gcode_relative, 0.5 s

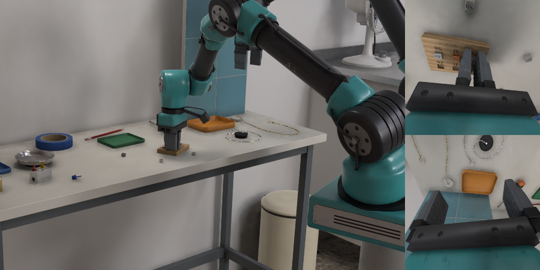R 636 -337 242, 0 0 -100, 0 100 0, 94. L 699 3 28, 0 0 -100, -14 99 0, 9. Camera -407 1624 622, 50 -82 -27, -85 -53 4

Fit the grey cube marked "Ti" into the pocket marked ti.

T2 G91 G1 X6.0 Y-4.4 Z15.7 A0.0 B0.0 C0.0 S0.0
